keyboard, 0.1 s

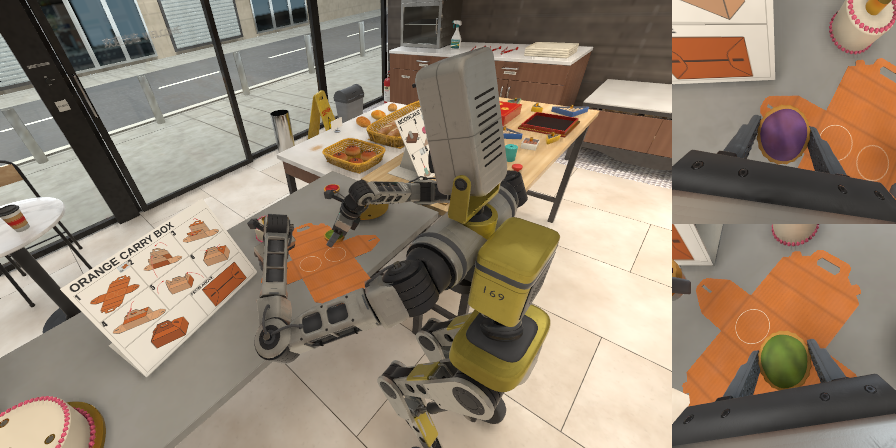R -82 701 863, -49 86 13, 25 0 97, 63. L -266 692 747, -29 90 32, 75 0 66, 63. Base. Camera 781, -6 60 80, 99 10 0

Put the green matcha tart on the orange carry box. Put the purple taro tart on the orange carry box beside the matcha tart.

R> f4 x1 L> x1
